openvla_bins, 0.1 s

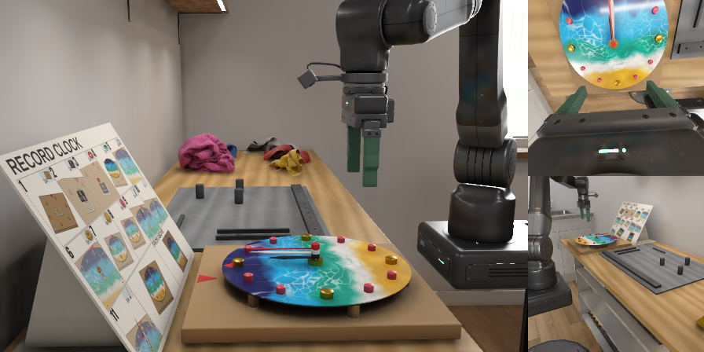R 153 -7 786, 1 98 19, -2 -19 98, 110. Base. Camera 344, 0 -98 -19

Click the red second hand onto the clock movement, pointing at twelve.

done
